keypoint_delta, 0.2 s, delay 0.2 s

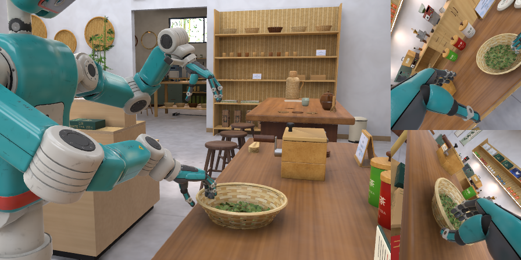R 10 263 722, 31 94 16, 83 -34 44, 27, tips 10 12 82, 14 49 83, 3 49 83, -8 50 80, -18 53 72. L 18 71 897, 0 100 0, -96 0 28, 63, tips 10 8 81, 14 -69 82, 3 -70 83, -8 -70 80, -19 -69 68. Camera 1111, 0 16 99, 100 0 0

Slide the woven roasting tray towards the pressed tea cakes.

R508514501513496507488506494t500507500i500491500m500492500r500492500l500496500 L500500500500500500500500500
